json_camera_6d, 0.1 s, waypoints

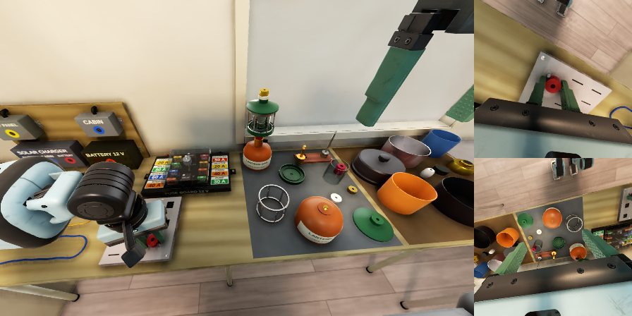R 210 -54 183, 0 73 68, -100 6 -6, 110. L -209 204 395, 0 73 68, -94 23 -24, 28. Base. Camera 448, 0 -73 -68
{"right": {"position": [0.210, -0.054, 0.183], "rotation": [0.084, 0.679, -0.729, -0.996, 0.058, -0.062], "gripper": 0.110}, "left": {"position": [-0.209, 0.204, 0.395], "rotation": [0.335, 0.641, -0.690, -0.942, 0.230, -0.244], "gripper": 0.028}, "base": [0.000, 0.000, 0.000]}

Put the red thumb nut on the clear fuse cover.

{"right": {"position": [0.210, -0.054, 0.183], "rotation": [0.084, 0.679, -0.729, -0.996, 0.058, -0.062], "gripper": 0.110}, "left": {"position": [-0.209, 0.178, 0.375], "rotation": [0.335, 0.642, -0.690, -0.942, 0.230, -0.243], "gripper": 0.000}, "base": [0.000, 0.000, 0.000]}
